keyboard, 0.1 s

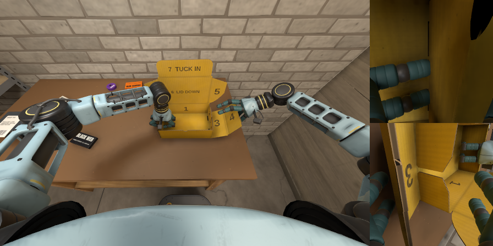R 185 446 351, -81 58 0, -58 -81 0, 95, tips 19 -55 131, 19 56 131, -19 55 131, -19 -55 131. L -111 537 354, -8 100 0, -100 -8 1, 3, tips 19 13 107, 19 -6 105, -19 -7 105, -19 13 106. Base. Head 0 55. Camera 1402, 0 82 57, 100 0 0

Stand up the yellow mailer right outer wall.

R> a6 r6 j1 thumb 0 -1 -1 ring 0 -2 -1 L> x3
